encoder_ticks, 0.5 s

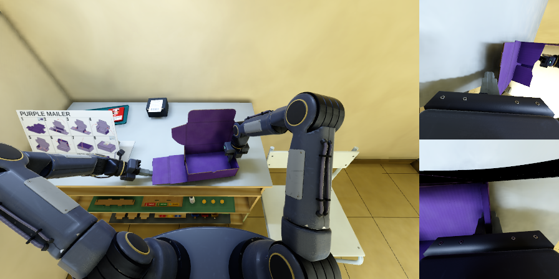R joints -9 53 -4 92 -15 39 7, 505 -108 28, -2 13 -99, 20 -97 -13, 9. L joints 50 46 14 100 25 49 -47, 421 276 35, 16 -75 -64, 13 -63 77, 0. Torso joints 572. Base. Head 0 50. Camera 50 2 741, 64 0 -77, 0 -100 0
1949,2654,2004,3091,1881,2487,2124,9,2613,2566,2212,3191,2330,2605,1513,0,572,0,0,2048,2049,2621

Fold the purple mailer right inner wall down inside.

1953,2652,2006,3095,1881,2484,2121,0,2602,2566,2218,3205,2336,2583,1518,0,572,0,0,2048,2049,2620
